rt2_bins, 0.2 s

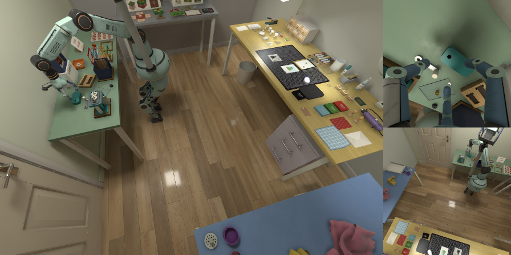R 480 387 922, 0 0 -100, 21 -98 0, 77, tips 0 -46 147, 40 23 147, -40 23 147. Base. Camera -240 1318 1760, -10 -50 -86, -98 18 1

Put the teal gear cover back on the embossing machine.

0 135 125 109 129 127 109 117 128 128 128 128 128 128 128 128 128 128 128 128
